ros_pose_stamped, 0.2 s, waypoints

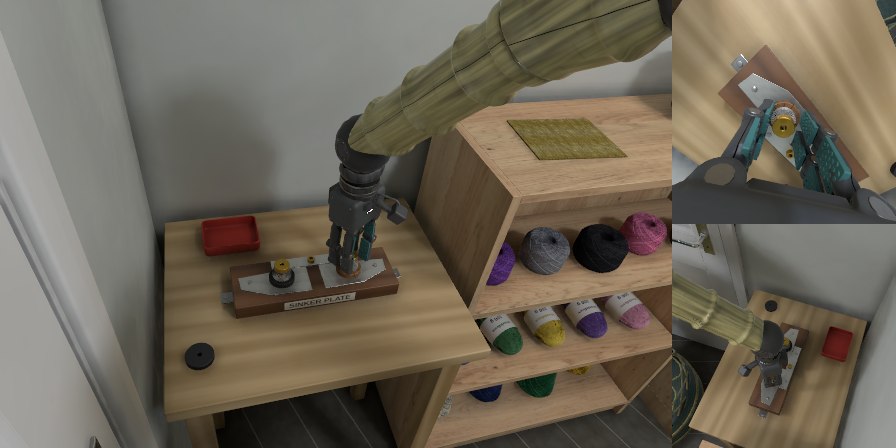R 731 -131 902, 0 0 -100, -28 96 0, 36. Base. Camera 242 250 1512, 62 -43 -66, -52 -85 7
pose: {position: {x: 0.7314, y: -0.1312, z: 0.9020}, orientation: {x: -0.142, y: 0.990, z: -0.002, w: 0.002}}
gripper: {position: 0.0364}
base: {forward: 0.0000, left: 0.0000, turn_left: 0.000}

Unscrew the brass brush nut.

pose: {position: {x: 0.7314, y: -0.1322, z: 0.9014}, orientation: {x: -0.134, y: 0.991, z: -0.001, w: 0.002}}
base: {forward: 0.0001, left: 0.0000, turn_left: 0.000}
